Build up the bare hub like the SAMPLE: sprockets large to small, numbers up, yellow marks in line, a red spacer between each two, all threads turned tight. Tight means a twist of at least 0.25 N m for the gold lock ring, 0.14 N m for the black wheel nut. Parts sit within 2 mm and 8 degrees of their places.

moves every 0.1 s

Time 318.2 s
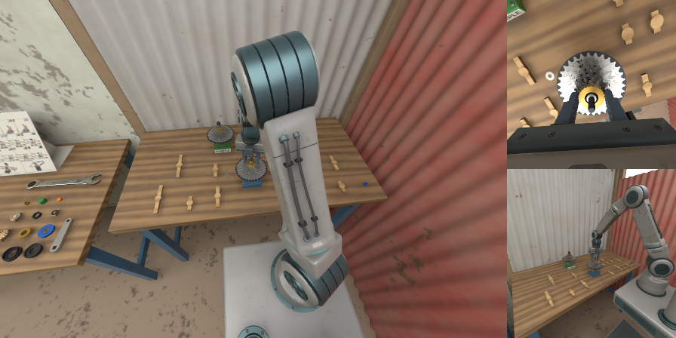C552 R498648373500600500599500485042e507530308 E493552

hold
hold
R501500499499500500500
R500500499499505500500
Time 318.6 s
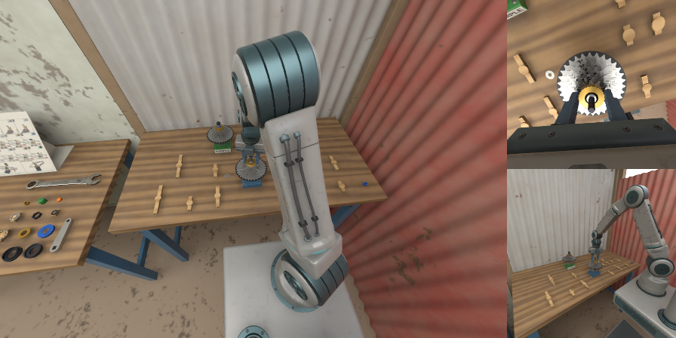C552 R498648373500600500599500486041e507530309 E493552

R500500498500511500500
R500500499500515500500
R500500499500517500500
R501500500500517500500
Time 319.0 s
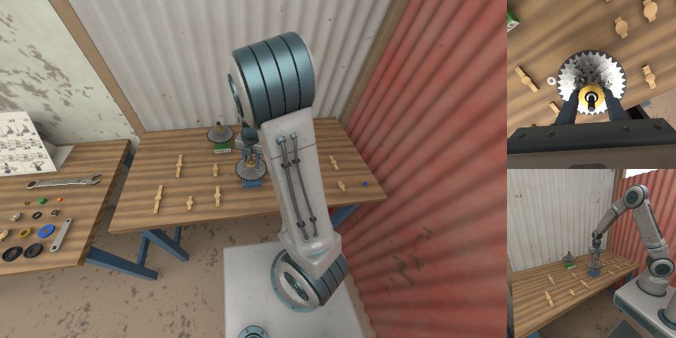C552 R498648372500600500594500466042e505531308 E493552

R501500500500515500500
R501500500500510500500
hold
hold
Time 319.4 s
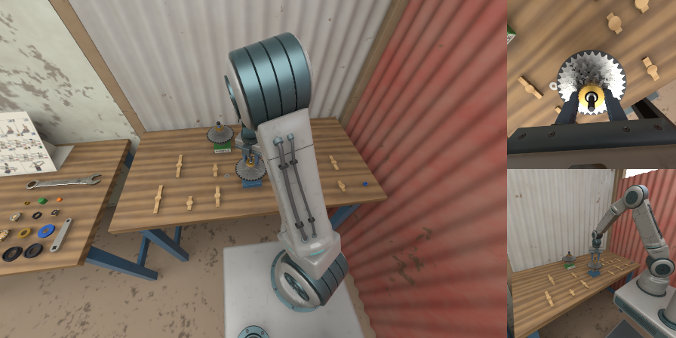C552 R498648372500600500590500456041e505531308 E493552

R501500500500520500500
R501500500500540500500
R501500499500550500500
R499500498499551500500
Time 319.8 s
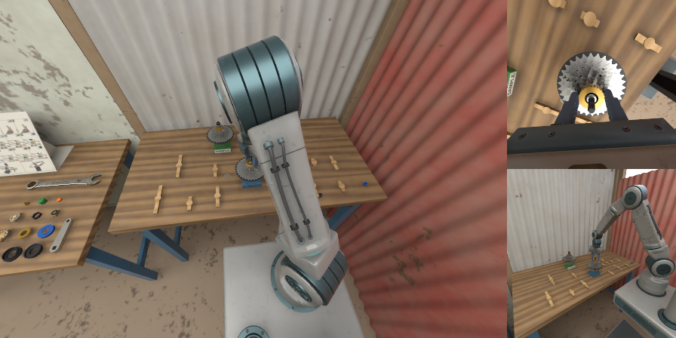C552 R499648373500600500555500417042e501532307 E493552

R499501499500551500500e481506495
R500501500500549500500
R500501500500537500500
R499500499500525500500
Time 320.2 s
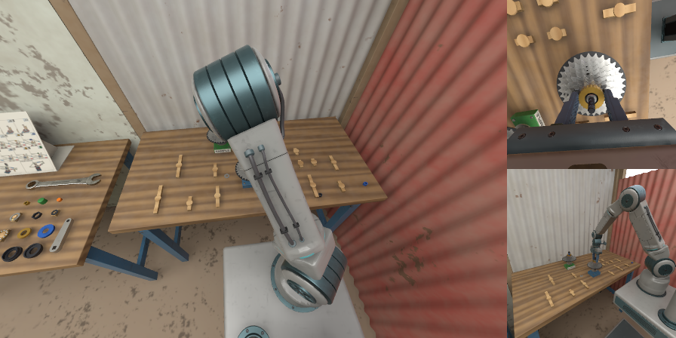C552 R499648372500600499498499400041e495534306 E493552

R499500500501519500500
R500500500500517500500
R500500500500518501500
R500500500500494500500
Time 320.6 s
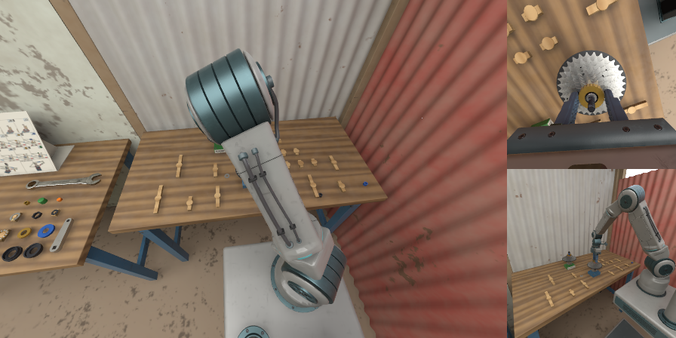C552 R499648372500600500477500403042e493534305 E493552

hold
hold
hold
hold
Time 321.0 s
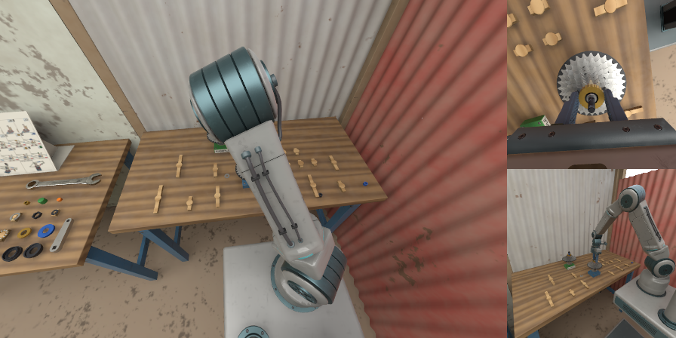C552 R499648372501600500489500401041e494534305 E493552

R500500500500506500500
R500500500500512500500
R500500500500516500500
R500500500500517500500
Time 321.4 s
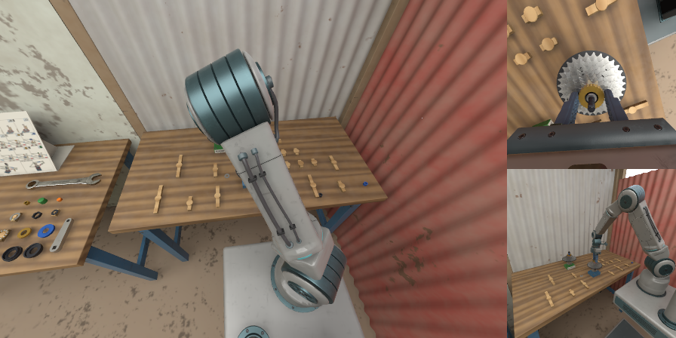C552 R499648372501600499474500403042e493535305 E493552

R501500500501517500500
R500500500501516500500
R500500500500510500500
hold
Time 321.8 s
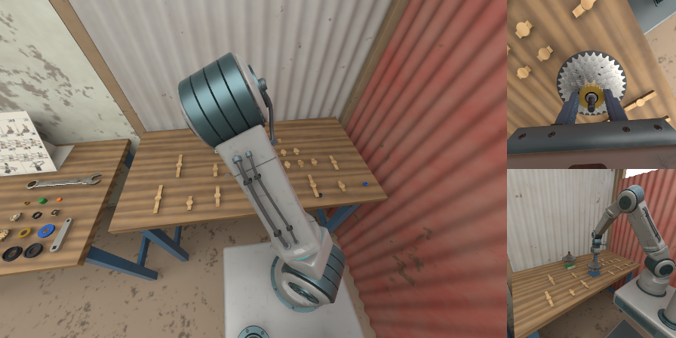C552 R499648372501600500458500409041e491535304 E493552

R501500500500501500500
hold
R501500500500503500500
R501500500500517500500
R501500500500532500500
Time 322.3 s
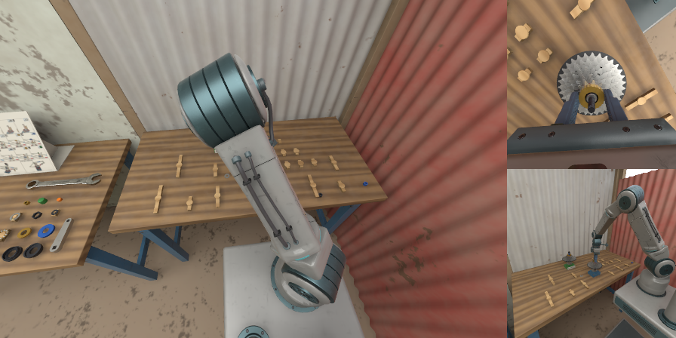C552 R499648372500600499450500413041e490536304 E493552

R499500501501541500500
R499500502501541500500
R501500500501532500500
R501500500500500500500
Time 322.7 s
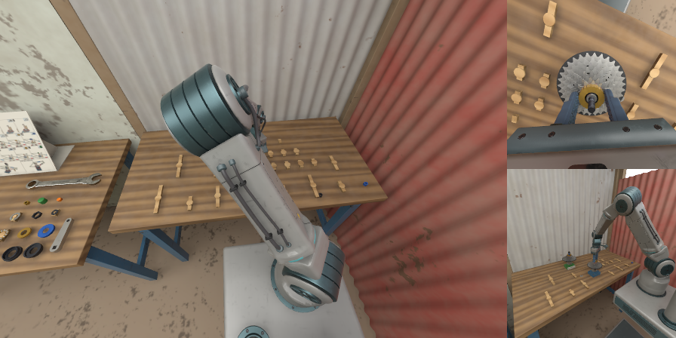C552 R499648372500600500414500449042e484538303 E493552

hold
hold
hold
hold
R501500500500500500500
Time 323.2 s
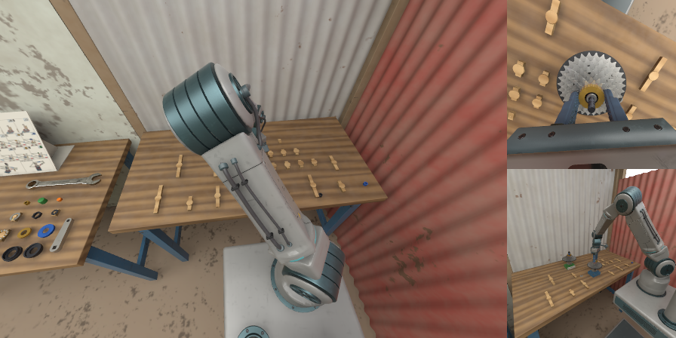C552 R499648372500600499419499442041e486538303 E493552

R501500500500505500500
R501500500500511500500
R500500500500516500500
R500500501501517499500
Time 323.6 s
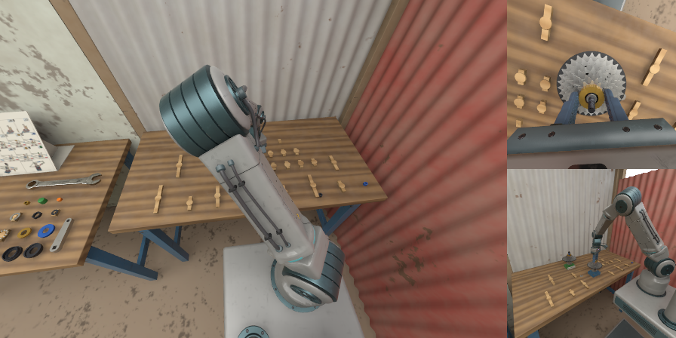C552 R498648372500600499411499454042e484538303 E493552

R501500501500517499500
R501500500500516500500
R501500501500510500500
hold
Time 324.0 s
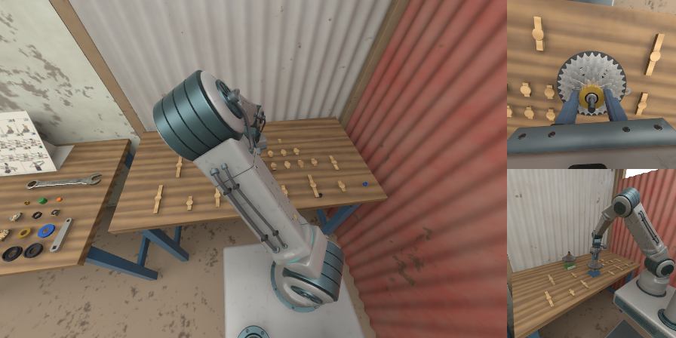C552 R498648372500600499405499470041e482540303 E493552

hold
R501500501501501500513
hold
hold
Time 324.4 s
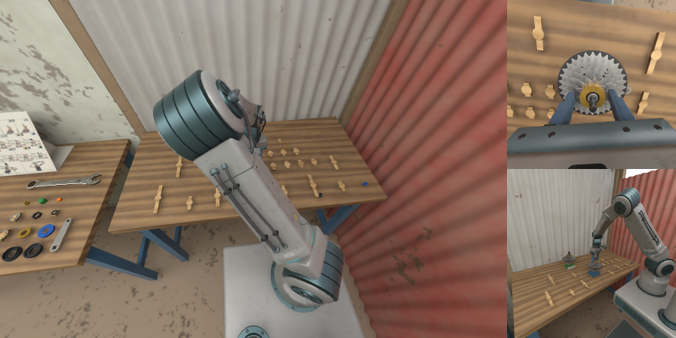C552 R499648372500600500404500470054e482540302 E493552

hold
R500498499
R500486499
R501475497500499500500
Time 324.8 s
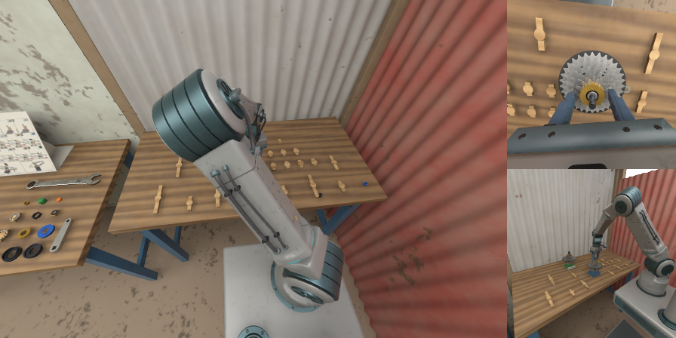C552 R499645372500600500404500470054e483539301 E493552

R510476486500493499500
R521485474500486499476
R534494473500481500500
R544499478499481500500
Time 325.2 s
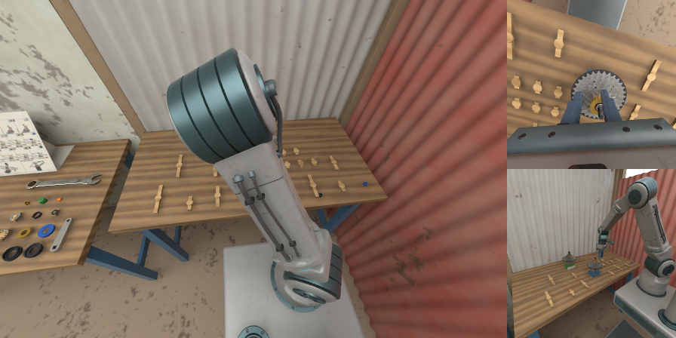C552 R509639363500600500413500451030e492530294 E493552

R549504485499481499500
R550506488500481499500
R551507490500481500500
R552507491500481500500
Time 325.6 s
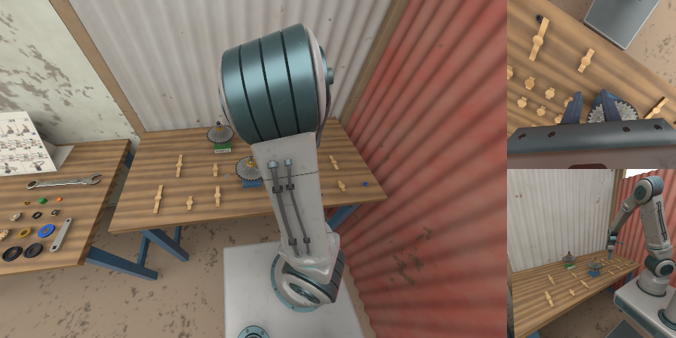C552 R529642358500600500429500430030e505526295 E493552

R552508493500481499500
R551508494500480499500
R551509495499480499500
R552510496499481500500
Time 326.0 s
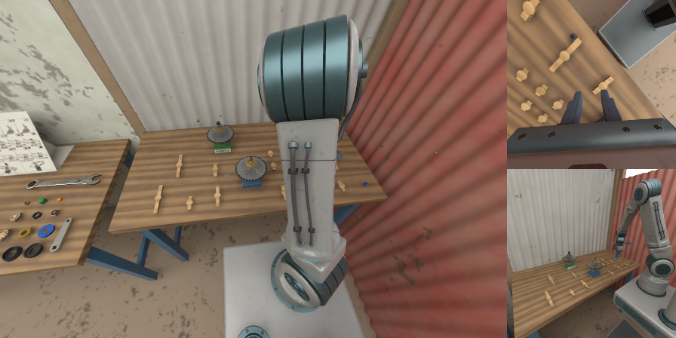C552 R550646355501600500451500413030e515525301 E493552

R552511497500481500500
R552511497500481500500
R552511498500480499500
R551511499500480499500
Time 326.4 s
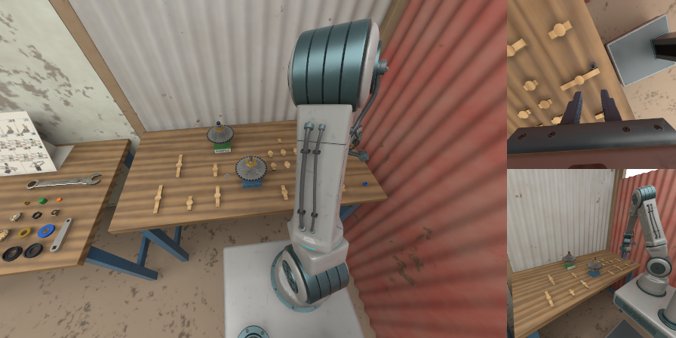C552 R572650354501600500477500403030e525528311 E493552

R551512499500481500500
R551513500500481500500
R551513501500481500500
R550513503500481500500e533517521
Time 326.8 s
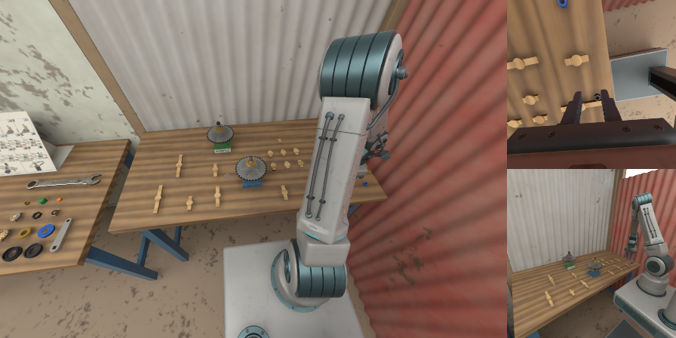C552 R593655354500600500504500400030e539533320 E493552

R550514504500481500500e534518520
R549515505500480499500
R549516506500480499500
R548517508500481500500
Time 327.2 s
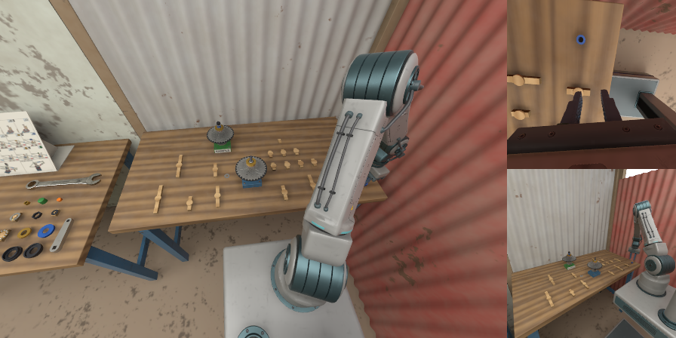C552 R613662356500600500532500405030e554541328 E493552

R546518511500481500500
R542519513501482500500
R534519515501484500500
R525518516500487499500
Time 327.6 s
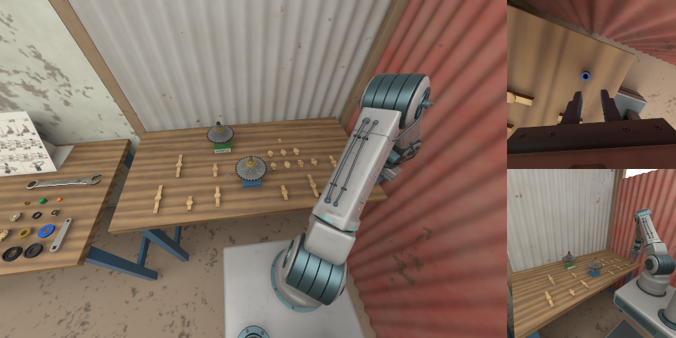C552 R629670362500600500554500416030e569552332 E493552

R514516513500491499500
R505513508500495500500
R502508503
hold
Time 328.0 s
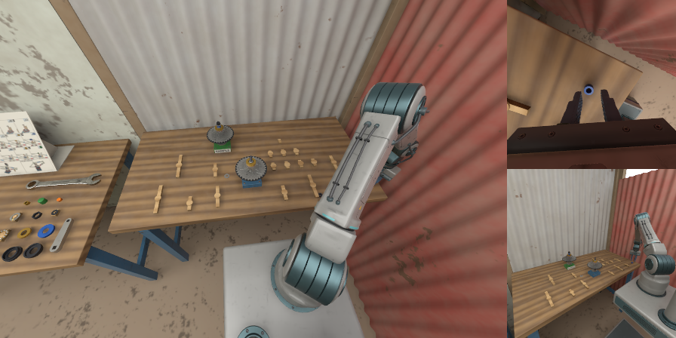C552 R632674365500600500560500420030e573558335 E493552

hold
hold
hold
R499501500500493500500
R499502501500485500500
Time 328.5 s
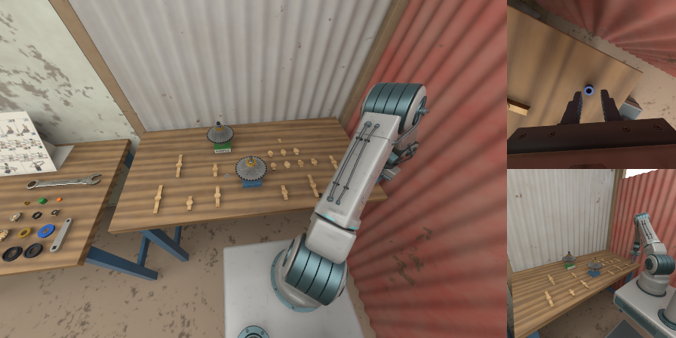C552 R632674365500600500562500422030e574558335 E493552

R499503501500482500500
R500503501500482499500
R499504501500482499500
R499504501500482500500
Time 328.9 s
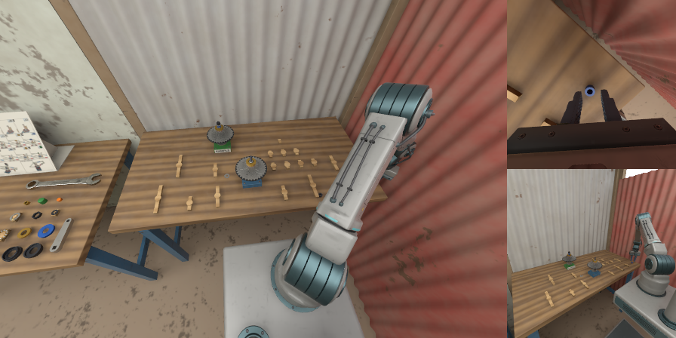C552 R632676365501600500580499441030e576557333 E493552

R499505501500482500500
R500505501500482500500
R499505500500482500500
R499504501500482500500
